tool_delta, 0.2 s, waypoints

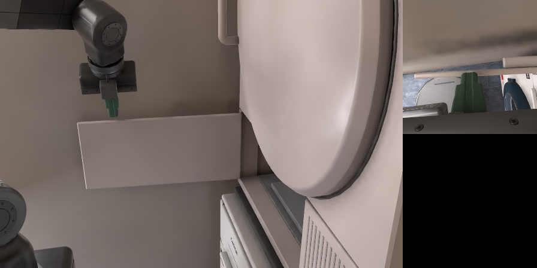R -199 380 948, -6 91 40, 99 0 14, 0. Camera 1487, -1 42 91, 100 2 0

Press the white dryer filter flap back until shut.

R521501512500500500501
